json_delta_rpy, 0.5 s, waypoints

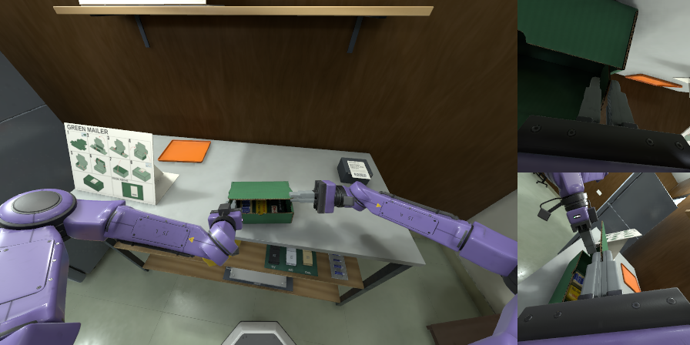R 472 -109 185, -1 100 0, 54 1 84, 2. L 493 99 108, 88 1 -48, -6 100 -7, 14. Base. Head 0 44. Camera 132 0 618, 72 0 -69, 0 -100 0

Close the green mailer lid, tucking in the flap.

{"right": {"position": {"x": 0.1, "y": 0.4, "z": -0.5}, "rotation": {"roll": -0.1, "pitch": 0.1, "yaw": -0.1}, "grip": 0.00}, "left": {"position": {"x": -9.6, "y": 38.0, "z": 11.1}, "rotation": {"roll": -4.3, "pitch": 11.3, "yaw": -10.7}}}
